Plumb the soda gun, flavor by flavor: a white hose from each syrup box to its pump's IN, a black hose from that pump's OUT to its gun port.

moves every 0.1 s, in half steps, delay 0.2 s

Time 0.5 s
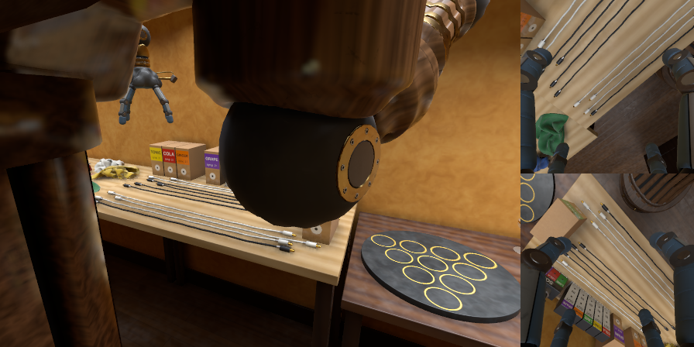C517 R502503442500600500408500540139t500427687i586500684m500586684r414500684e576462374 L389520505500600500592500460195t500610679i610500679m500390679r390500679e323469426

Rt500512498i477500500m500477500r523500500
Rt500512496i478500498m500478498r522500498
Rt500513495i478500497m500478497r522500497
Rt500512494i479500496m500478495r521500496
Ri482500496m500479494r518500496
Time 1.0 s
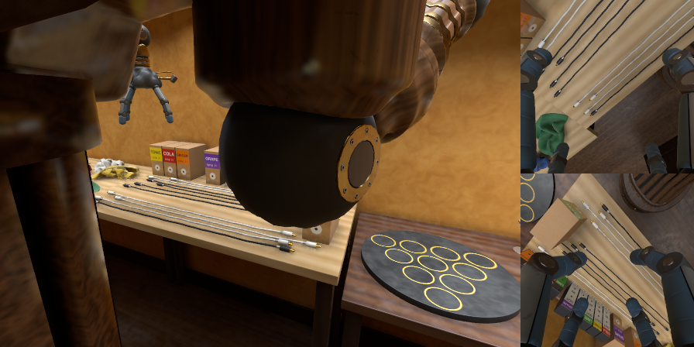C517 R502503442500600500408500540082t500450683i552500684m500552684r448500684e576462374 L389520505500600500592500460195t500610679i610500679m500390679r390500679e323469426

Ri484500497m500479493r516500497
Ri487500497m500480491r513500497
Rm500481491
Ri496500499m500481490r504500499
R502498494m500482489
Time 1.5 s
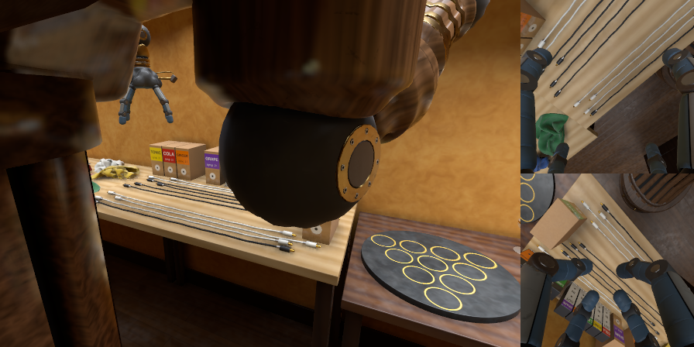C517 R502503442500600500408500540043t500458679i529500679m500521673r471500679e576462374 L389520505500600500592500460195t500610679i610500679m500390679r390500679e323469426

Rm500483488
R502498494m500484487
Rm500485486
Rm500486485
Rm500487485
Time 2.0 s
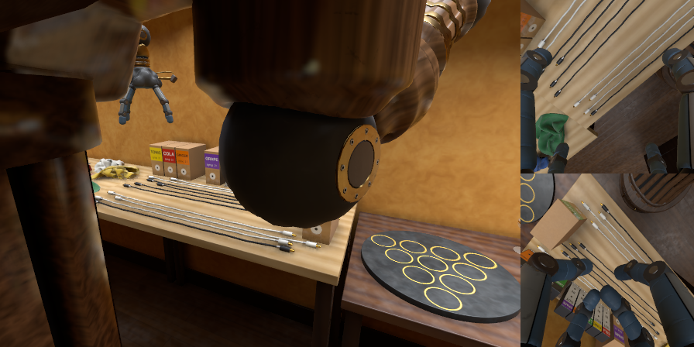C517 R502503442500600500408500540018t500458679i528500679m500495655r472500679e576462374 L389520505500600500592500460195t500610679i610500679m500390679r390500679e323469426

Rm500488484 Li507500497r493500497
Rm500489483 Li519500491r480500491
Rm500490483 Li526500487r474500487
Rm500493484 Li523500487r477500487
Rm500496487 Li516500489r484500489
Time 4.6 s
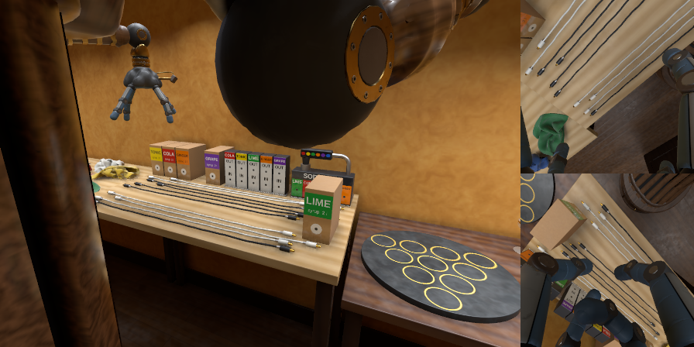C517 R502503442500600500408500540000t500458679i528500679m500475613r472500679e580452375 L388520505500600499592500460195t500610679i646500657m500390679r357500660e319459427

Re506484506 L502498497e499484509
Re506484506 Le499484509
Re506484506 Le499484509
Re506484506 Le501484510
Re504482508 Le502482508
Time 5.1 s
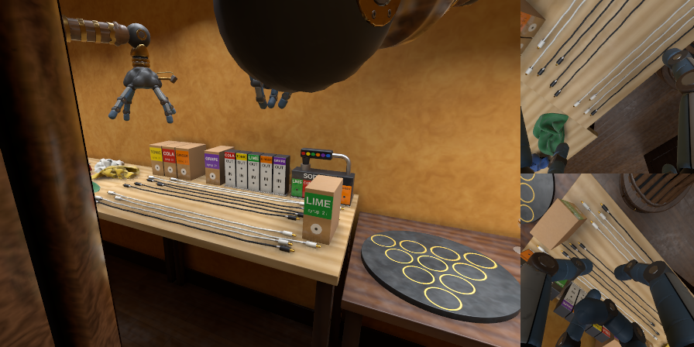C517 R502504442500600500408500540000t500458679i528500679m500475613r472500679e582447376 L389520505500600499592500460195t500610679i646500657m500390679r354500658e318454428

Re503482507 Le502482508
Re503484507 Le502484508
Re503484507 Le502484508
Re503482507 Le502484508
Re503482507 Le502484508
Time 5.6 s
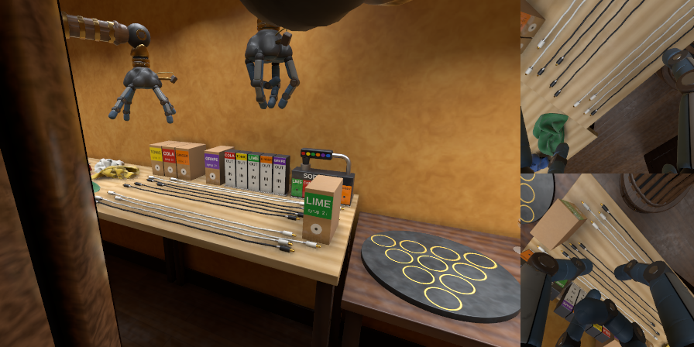C517 R502503442500600500408500540000t500458679i528500679m500475613r472500679e584441377 L388520505500600499592500460195t500610679i646500657m500390679r354500658e317448429

Re503482507 Le503482509
Re501482506 Le503482509
R502498497e501484506 Le504484508
Re501486506 Le504486508
Re501486506 Le504486508
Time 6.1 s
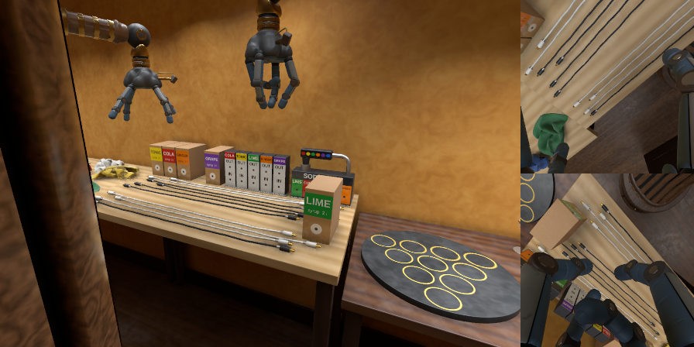C517 R502503442500600500408500540000t500458679i528500679m500475613r472500679e585435378 L389520505500600499592500460195t500610679i646500657m500390679r354500658e316443430

Re501484506 Le504486508
Re500484507 Le504484508
Re498482506 Le506482509
Re499484504 Le506486509
Re499486504 Le504488508
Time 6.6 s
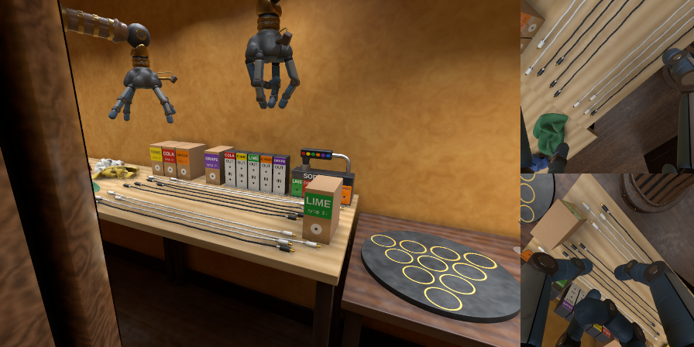C517 R502503442500600499408500540000t500458679i528500679m500475613r472500679e585430379 L389520505500600499592500460195t500610679i646500657m500390679r354500658e316437431

R502496497e499488504 Le506488506
Re499492504 Le506492506
L501496496
Re497494505 Le507494507
R501496496e497494505 Le507494507
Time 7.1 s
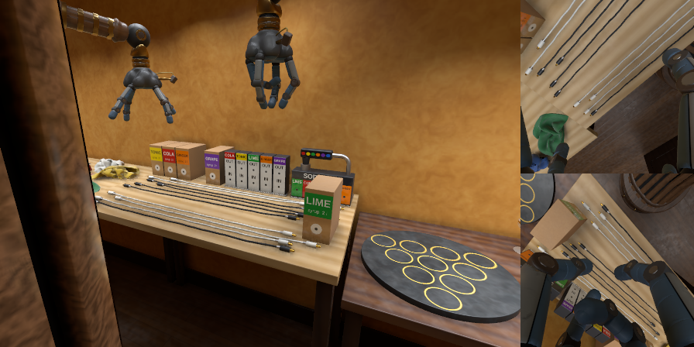C517 R502503442500600500408500540000t500458679i528500679m500475613r472500679e586427379 L389520505500600500592500460195t500610679i646500657m500390679r354500658e316434431

Re497496505
hold
hold
hold
hold
Rt500511504i491500500r509500500
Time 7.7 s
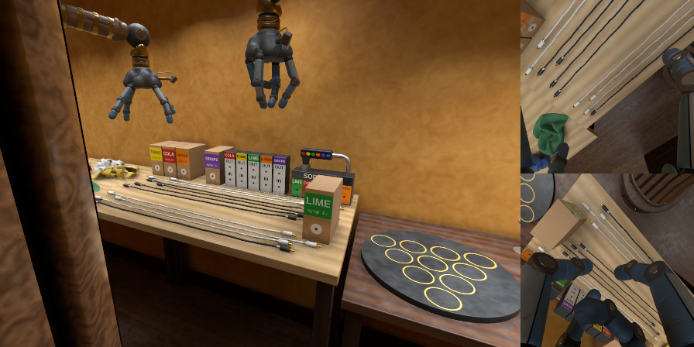C517 R502503442500600500408500540000t500458679i528500679m500475613r472500679e586426379 L388520505500600500592500460195t500610679i646500657m500390679r354500658e316433431

Rt500515502
Rt500526492i491500500r509500500
Rt500535480
Rt500533479
Rt500526481
Rt500521483
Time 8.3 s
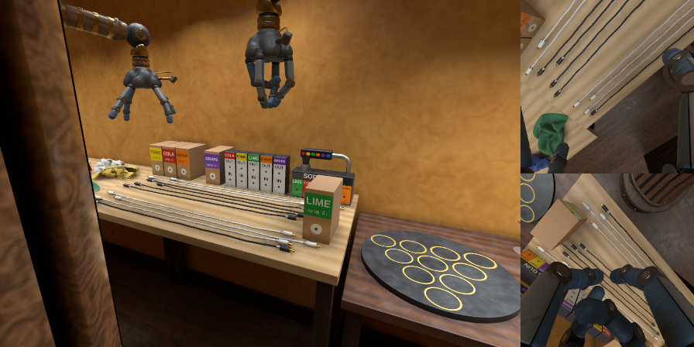C517 R502503442500600500408500540000t500492669i518500679m500475613r482500679e586426379 L388520505500600500592500460195t500610679i646500657m500390679r354500658e316433431

Rt500519483
Rt500519478
Rt500517477m500499500
Rt500514481
Rt500513482
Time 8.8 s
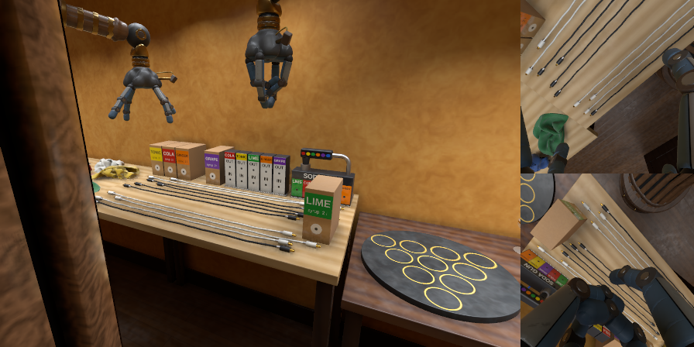C517 R502503442500600500408500540000t500519647i518500679m500477613r482500679e586426379 L388520505500600500592500460195t500610679i646500657m500390679r354500658e316433431

R506498494t500512482 L508496496500506500500t500497500m500503500
R532502480501494496500 L537500484500532500500t500491500m500508500
R562504467500488493500t500512482e529490466 L569502471500562500500t500488500m500512500e530504527
R577504459498486492500e536486456 L586502463502576501500t500490500m500511500e537502534
R580504459498486492500e534488455 L587502462502578501500t500493500m500504500e540504534
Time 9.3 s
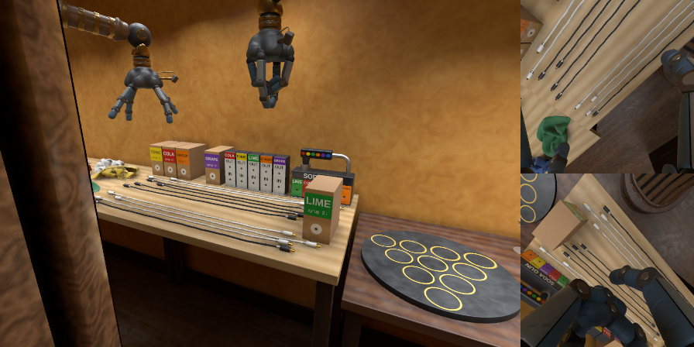C517 R506504439502600500407502537000t500520647i518500679m500477612r482500679e590425375 L393521504500600499584499445188t500604679i646500657m500396679r354500658e319433434

R576504461498486492500e531492456 L585506462500578500500t500496500m500504500e542508535
R573502462498488489500t500512482e529488457 L581506467500576500500t500497502i498500502m500514502r502500502e545508537
R571504461498488489500t500512482e527490455 L580506466498576499500t500504500i501500500m500501500r499500500e547510538
R573504462497486491500e530492450 L581504464498576499500t500500499m500499499e552510534
R576504461498486492500e531494446 L583504464500576500500t500487500i497500503m500517500r502500502e555508536
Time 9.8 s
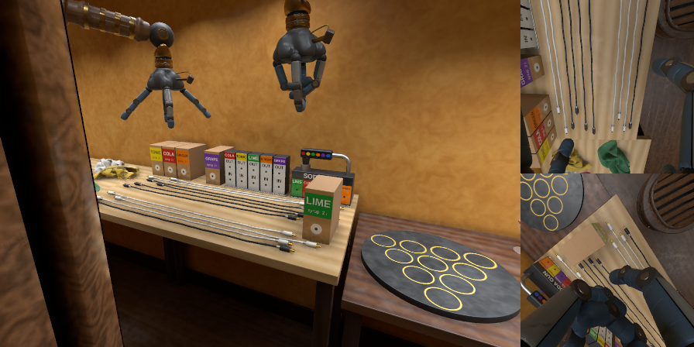C517 R527505429511599499404510525000t500520645i518500679m500478612r482500679e599421361 L417522495499600500524501403164t500594680i645500658m500410680r355500658e329434442

R577504459499486490500t500512483e525488447 L585504465500578500500t500498499i499500500m500498499r501500500e559508538
R575506458499486490500e523488446 L588504464500578500500e562508536
R574504460498488489500e523490446 L588504464501576498500i503500497r498500498e566508534
R574504460498488489500e521490447 L588506464501576498500r495500496e571508534
R573506462497486491500t500512482e520490444 L586508463500576500500r495500496e575510532
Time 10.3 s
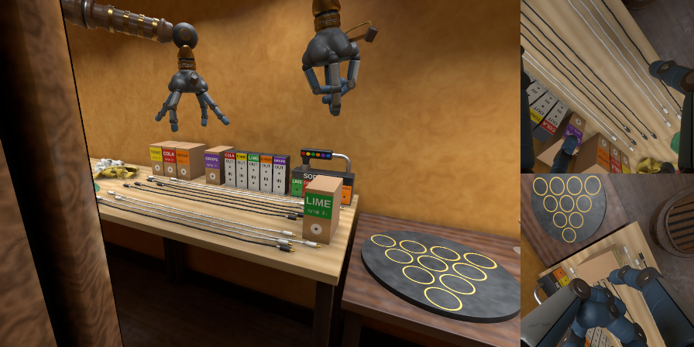C517 R548507419519598500402519511000t500520646i518500679m500477611r482500679e607418344 L440524485500600500452500412164t500593679i641500662m500409679r359500662e344435451

R573506462498486492500t500512482e517490442 L586506463500576500500e576510533
R573508462499486490500 L586506463500576500500i505500496e578512527
R573510462499486490500 L586506463500576500500e582510525
R571512465499488490500t500512483 L589508463500578500500i503500497e586508523
R557512471499488490500 L588508464500578500500e588506519
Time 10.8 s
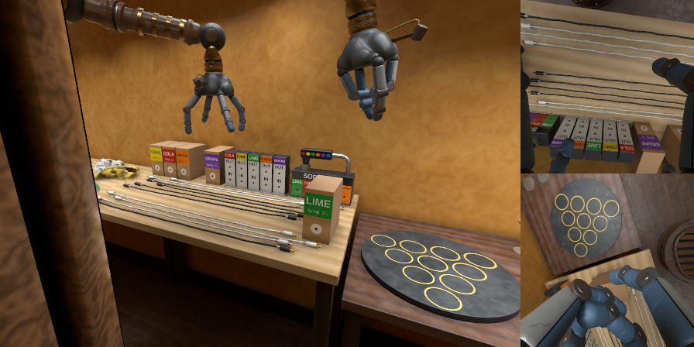C517 R569509409527596502404527498000t500520646i518500679m500477611r482500679e612415326 L464526476499600500405500467168t500594679i645500659m500406679r355500659e365437459

R543512478501490491500 L586510463498576499500i499500500
R535508483503490492500 L586510463499576497500
R534508481503490492500t500512482 L586512463501576498500e588510508
R534510481500490493500t500512482 L588512464501576498500i501500500e598504504
R534512481500490493500 L592512462501576498500i500500501
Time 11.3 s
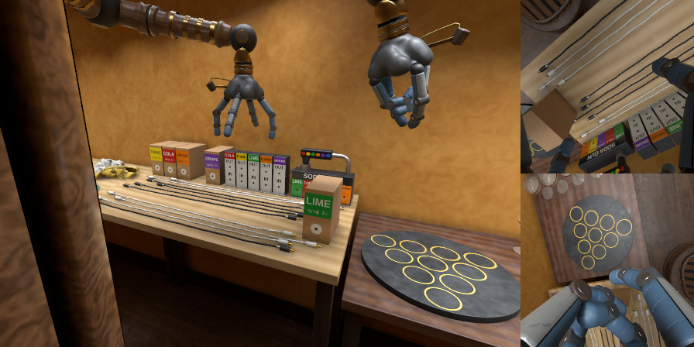C517 R584512403534594506407535488000t500520645i518500679m500478612r482500679e614414315 L488530466500600500408500540168t500594679i645500657m500406679r355500659e388439463

R533512483503492492500t500512483 L592514462501576498500i500500501
R533512483503492492500 L592514462501578498500e598516490
R533512483502490494500 L589516463501578498500e598510485
R533512483503490492500 L587518462501576498500e594518480
R533514483503490492500 L585524462501576498500i501500499e595522476
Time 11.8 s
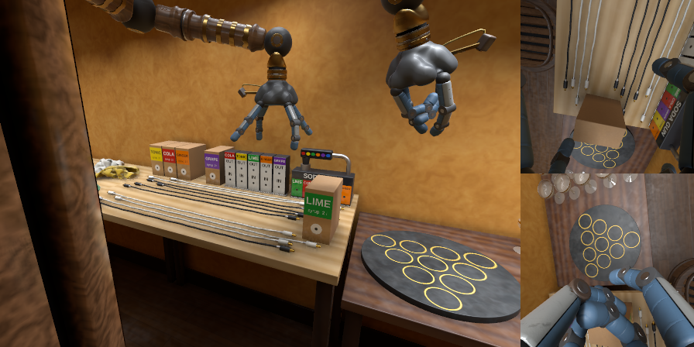C517 R594516399540591510411541481000t500520647i518500679m500477611r482500679e615414307 L514534457499600500460500591168t500594679i645500658m500406679r355500659e415442461

R531514485503490492500t500512482 L582530466501574498500e588526472
R531514485502490494500t500512482 L576538468501562498500e583532468
R534512484500490493500 L570546469501550498500i502500498e580530466
R534512484501490491500t500512483 L565554473501542498500e575534463
R530512484503492492500 L556554477499536497500e567538463
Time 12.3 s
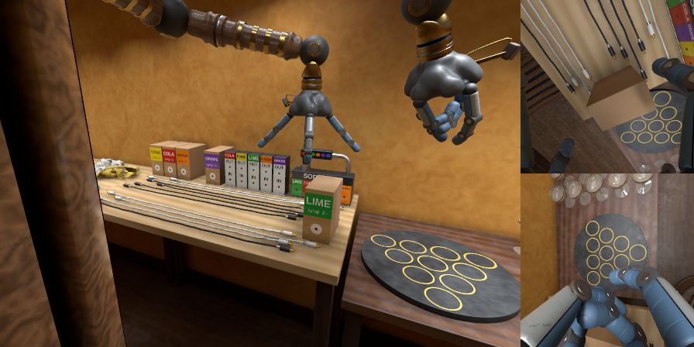C517 R604521395544589515416546473000t500520645i518500679m500477611r482500679e615415298 L537543447499600500525500597168t500594679i644500659m500406679r355500659e438448453

R517506489 L530534486499520497500e540524476
R502500497501498498500 L508512496502506497500e511516490
Le501504498
Rt500512482
hold
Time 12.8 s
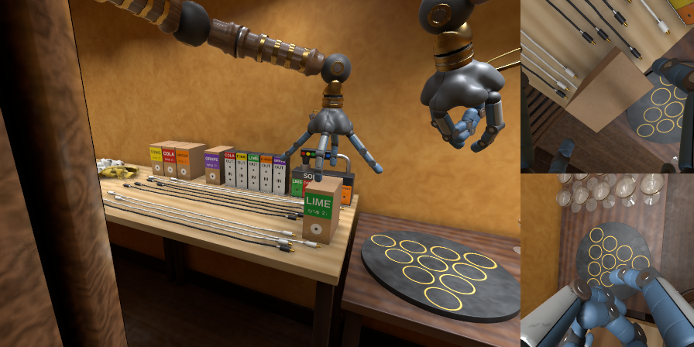C517 R610523393547587518419550469000t500520645i518500679m500478611r482500679e615415295 L548552443499600500545500589168t500594679i644500659m500406679r355500659e447453448

hold
hold
R497498498t500512483 L497496498
L495496497
hold
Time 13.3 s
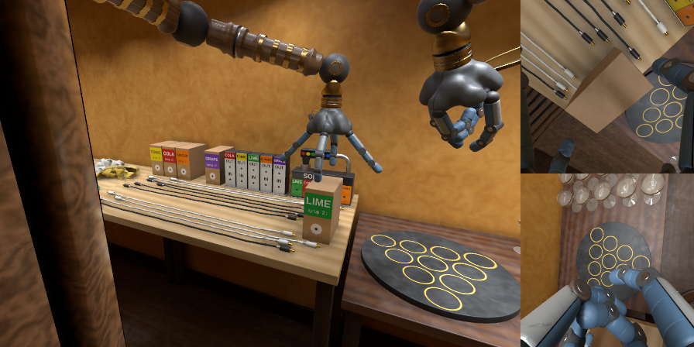C517 R610523393547587518419550469000t500520646i518500679m500477611r482500679e615415294 L548552443500600500545500589168t500594679i644500659m500406679r355500659e447453448

hold
R496498499t500512482
hold
L497510498
L495532497500498500500
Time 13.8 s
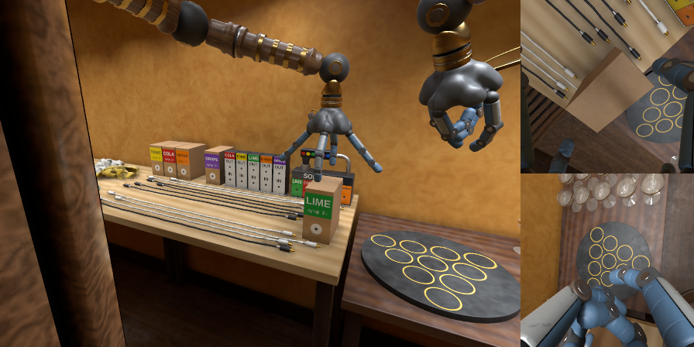C517 R610523393547587518419550469000t500521645i518500679m500477611r482500679e615416295 L548552443500600500545500589168t500594679i644500659m500406679r355500659e447453448

Rt500512483 L495542497
L498536496498498499500
L497528498
L496522499
Rt500512482 L497522498
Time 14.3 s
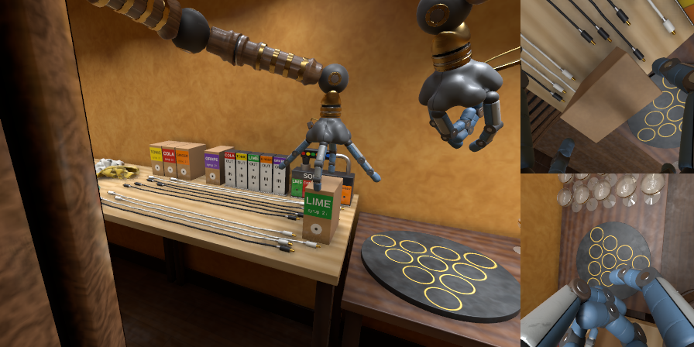C517 R610523393547587518419550469000t500520646i518500679m500477611r482500679e615416295 L548560443500600499544501590168t500594679i644500659m500406679r355500659e447459447

L497522498
L497516498
hold
Rt500512483
hold
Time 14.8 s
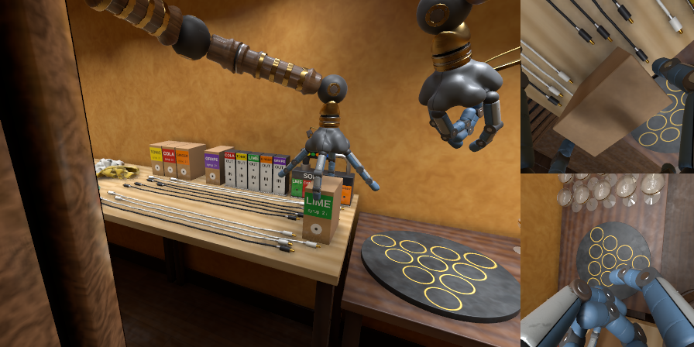C517 R610523393547587518419550469000t500520646i518500679m500477611r482500679e615415295 L547566443500600499544500590168t500594679i644500659m500406679r355500659e448462446

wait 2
Rt500512482
L496498499
hold
L496498499
Rt500512483
hold
Lt500497500i502500498m500503500
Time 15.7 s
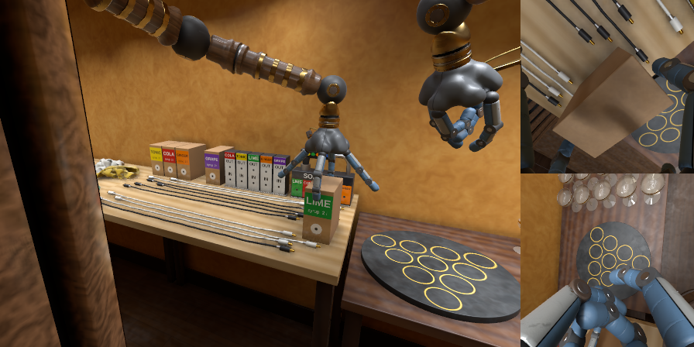C517 R610523393547587518419550469000t500520646i518500679m500477611r482500679e615416295 L547566443500600500544500590168t500594679i644500659m500406679r355500659e447462446

Lt500491500m500509500
Rt500512482 Lt500488500m500512500
Lt500490500m500512500
Lt500502500m500503500
Lt500496502i501500499m500512501r501500500
Rt500512483 Lt500479500i498500501m500534497r503500503
Lt500461496i495500504m500555488r506500505
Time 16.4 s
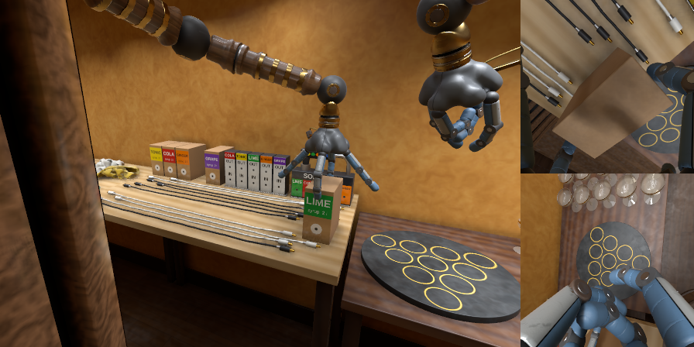C517 R610523393547587518419550469000t500521646i518500679m500477610r482500679e615416295 L547566443500600500544500590149t500587679i643500660m500418679r355500659e447462446

Lt500459495i493500506m500556486r507500506
Lt500453492i494500504m500561482r508500506
Rt500512482 Li495500503m500562481r508500506
Li496500503
Li492500505r502500501
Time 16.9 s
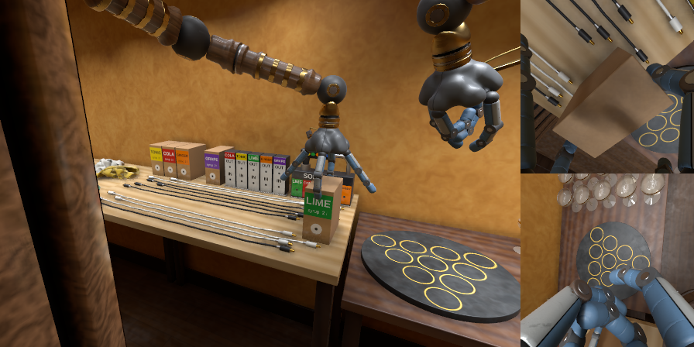C517 R610523393547587518419550469000t500521645i518500679m500477611r482500679e615416295 L547566443500600500544500590142t500584679i633500668m500422679r367500668e447462446

Li507500494r493500494
Rt500512483 Li507500494
Li507500494r492500494
Li507500493r492500494
Lr492500494
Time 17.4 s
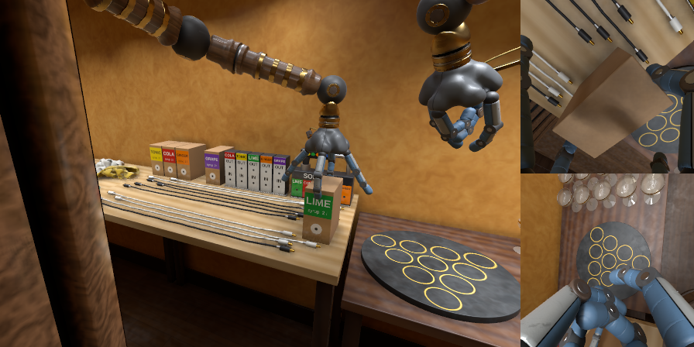C517 R610523393547587518419550469000t500520647i518500679m500477610r482500679e615415295 L547566443500600500544500590142t500584679i635500666m500422679r369500670e447462446

Rt500512482
Lr492500494
hold
hold
Rt500512483
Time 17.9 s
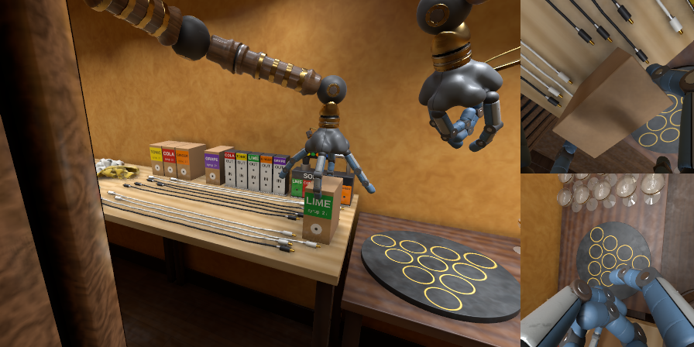C517 R610523393547587518419550469000t500521645i518500679m500477610r482500679e615415295 L547566443500600500544500590142t500584679i640500661m500422679r363500665e447462446

hold
hold
L497482498e508490498
Rt500512482 L497468498e506482502
L497454498500500500500e505476503
L497442498
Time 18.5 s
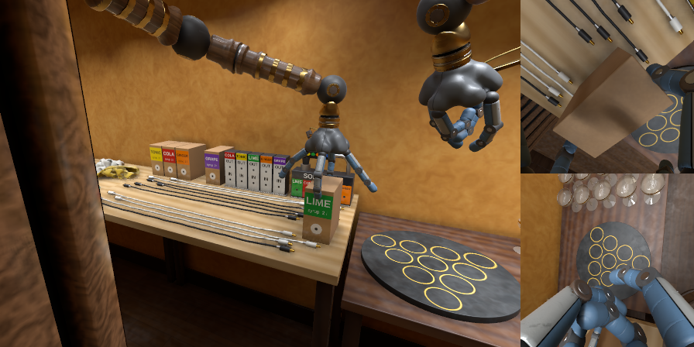C517 R610523393547587518419550469000t500521645i518500679m500477611r482500679e615415295 L547566443500600500544501590142t500584679i640500660m500422679r360500663e447461446

L488440492
Rt500512483 L477434485
L471442479
Rt500512482 L472454481
L480474487e495496504
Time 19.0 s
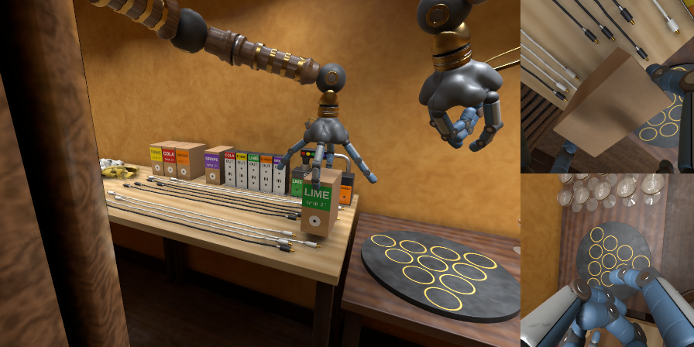C517 R610523393547587518419550469000t500520647i518500679m500477610r482500679e615415294 L544555441500600500544500590142t500583679i640500660m500421679r360500663e442454450

Rt500512482 Le506498499
Le512496496
Le510496495
Le509496497
Rt500512483 Le509496497
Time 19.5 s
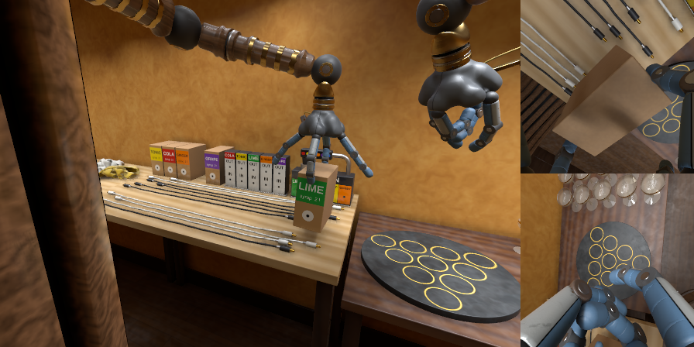C517 R610523393547587518419550469000t500521645i518500679m500477610r482500679e615415294 L541553439499600499544501590142t500583679i640500660m500421679r360500663e441454451

Le509496497
L494482498e508496498 B502506500
Rt500512482 Le509496497 B505515500
Rt500512482 Le509496497 B509526499
Le509496497 B512536499
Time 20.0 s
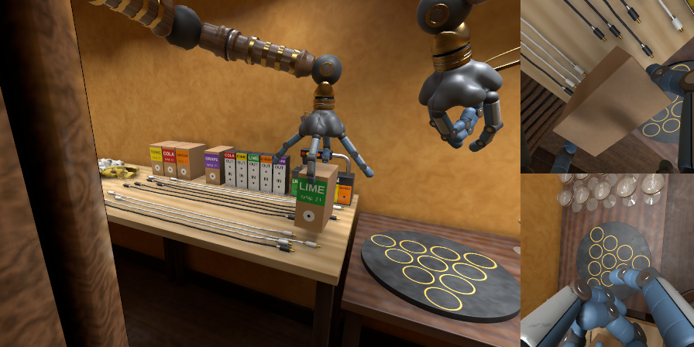C517 R609523394546587518419550469000t500521645i518500679m500477610r482500679e613415297 L540553439499600500544501590142t500583679i640500660m500421679r360500663e438454453

Le512496496 B515545500
L491484503e515496495 B517552500
Rt500512483 Le515494495 B519557499
B520560499
Rt500512482 B521562499
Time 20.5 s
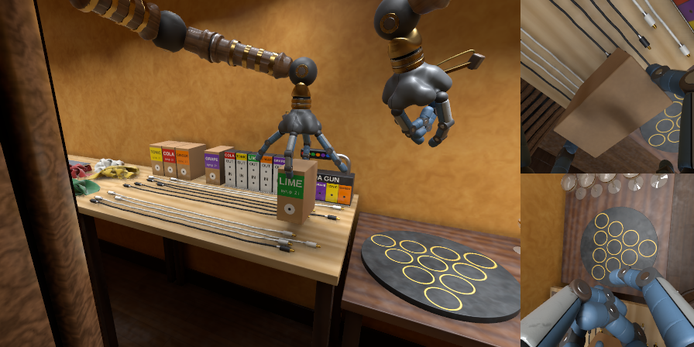C517 R590523411547587518419550469000t500521646i518500679m500477610r482500679e593415314 L522553456499600499544501590142t500583679i640500660m500422679r360500663e419454471

B521562499
B520559499
Rt500511483 B518555500
B517550500
Rt500512483 B514543499
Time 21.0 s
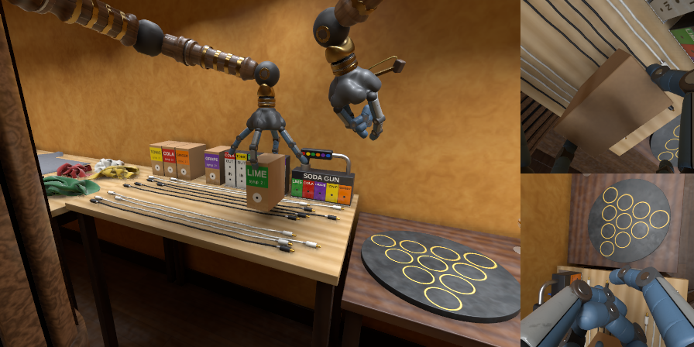C517 R565523433547587518419550470000t500521645i518500679m500477610r482500679e567415336 L497553479500600499544501590142t500583679i640500660m500422679r360500663e395454494

B511533499
Rt500512483 B508523500
B505513500
hold
hold
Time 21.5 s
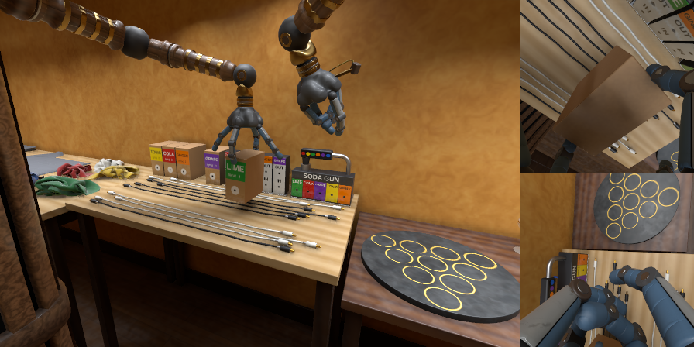C517 R550523447547586517419550470000t500521646i518500679m500477610r482500679e555415347 L482553493500600499544501590142t500583679i640500660m501422679r360500663e382454506

Rt500511483
hold
hold
hold
Rt500512483
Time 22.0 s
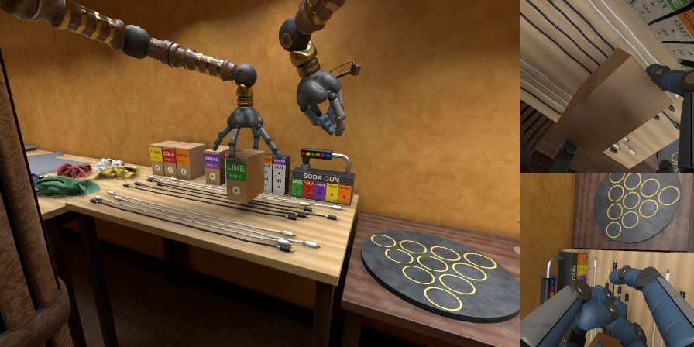C517 R551523446547587518419550470000t500521645i518500679m500477610r482500679e555415348 L483553492499600499545501589142t500583679i640500660m499421679r360500663e382454506

Rt500512483
hold
Rt500512483
R488500497t500511483 L481482507
R469504499500504500500 L451484528
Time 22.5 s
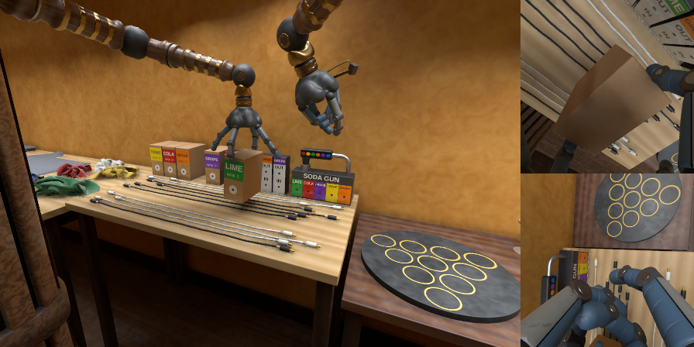C517 R550523447547587518419550470000t500521645i518500679m500477610r482500679e555415348 L482553493499600499544501590142t500583679i640500660m501422679r360500663e382454506

R453506503500506500500t500512483 L425484544500498500500e440502525
R447508504500506500500t500512484 L415484549e435494527
R450508503498506499500 L416484548500498500500e434492524
R453510498498506499500 L421484544e436490520
R454510496500506500500 L426482540500498500500e439490517
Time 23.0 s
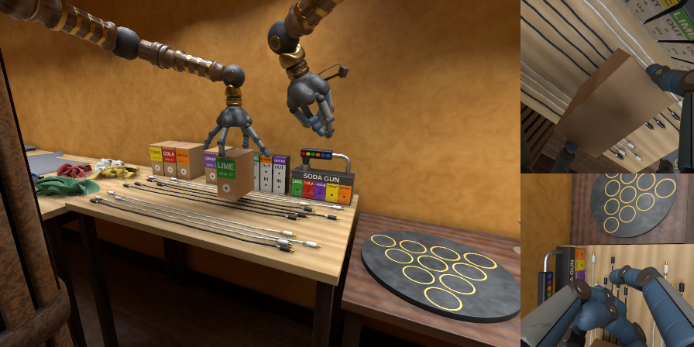C517 R542525447547587516418550473000t500521647i518500679m500477609r482500679e556420355 L468554502500600499544501590142t500583679i640500660m500421679r360500663e365454512

R456512498500506500500t500511483 L426482540e435490515
R455510499500506500500t500511483 L425484542e439490513
R452510500500506500500 L423486545500498500500e436490510
R451508501501506498500 L420486546e440490508
R451508501500506500500 L420482546e439490505
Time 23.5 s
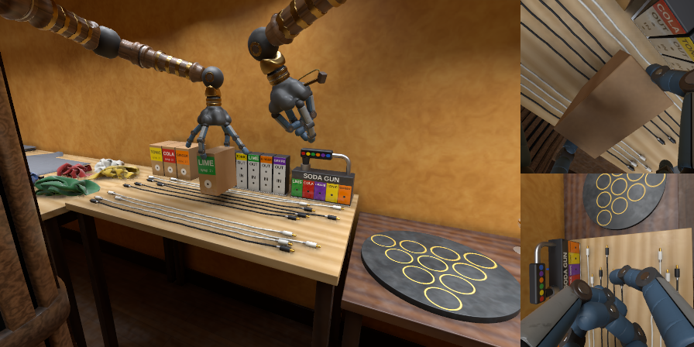C517 R530529447548587513416550478000t500521645i518500679m500477610r482500679e556426365 L448554514500600499543501590142t500583679i640500660m499421679r360500663e346452516

R452510500500506500500t500512483 L424482543500498500500e443490503
R453512498500506500500 L427484543e444488502
R453512498500506500500 L429486539502498501500e448492499
R455510499500506500500t500512483 L436486539e458492499
R455510499500506500500t500511483 L445486536e463494498
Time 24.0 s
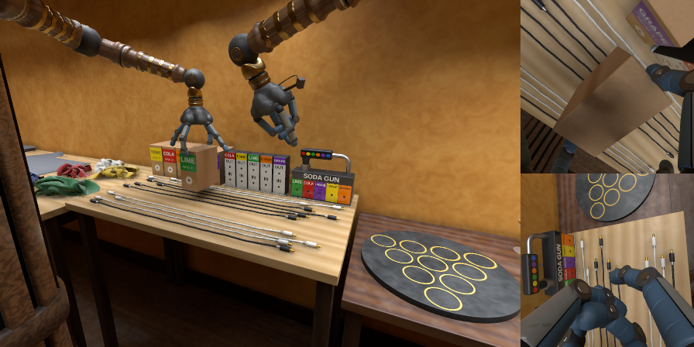C517 R517532448549587510415550483000t500521645i518500679m500477610r482500679e555433377 L427555527500600499541501591142t500583679i640500660m500421679r360500663e327450517

R455510499500506500500 L450486532e471498497
R454510501500508500500 L455486528e475496498
R455510499500508500500t500512484 L458488528e479492498
R453510498500506500500 L460488529e482498498
R455510499498506499500t500512483e481520555 L458486528e478496497
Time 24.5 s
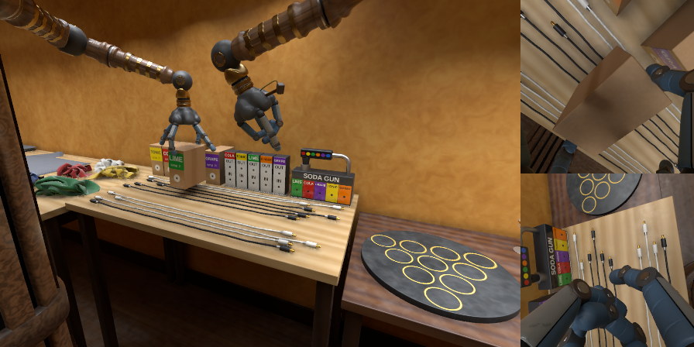C517 R505536449549587507414550488000t500521645i518500679m500477609r482500679e552442389 L413556537499600499541501591142t500583679i640500660m500421679r360500663e317450516

R463510498e482504550 L464486522e482498498
R481504497500502500500e490496527 L481484511e497496501
Rt500511483 Le508496503
Le508496503
Le511498502
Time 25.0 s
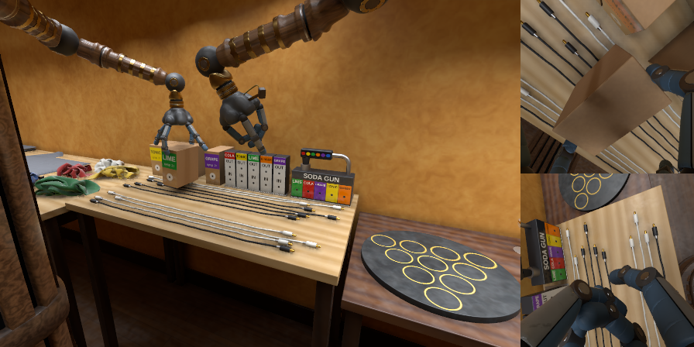C517 R497538449550586505414550491000t500521645i518500679m500477610r482500679e549444398 L405557543499600499541501591142t500583679i640500660m501422679r360500663e312450515

Le511498502
Le506496502
Rt500512483 Le509498501
R497498498 Le509498501
R497498498t500512483 Le509498501
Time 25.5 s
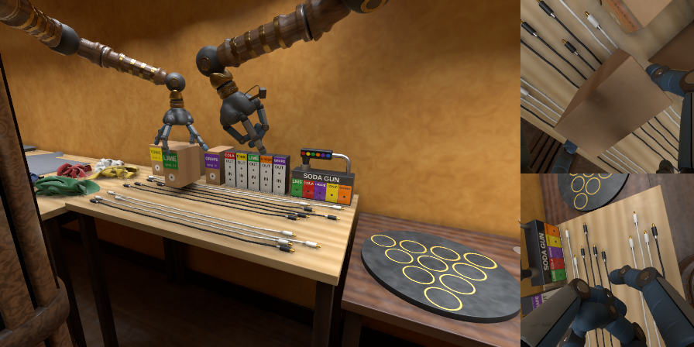C517 R497538449550587505414550491000t500521645i518500679m500477609r482500679e549444397 L406557543499600499541501591142t500583679i640500660m500422679r360500663e312450515

L501480496501500498500e506496502
Le509496501
Rt500511483 Le511498502
Rt500511483 Le511498502
Le511498502
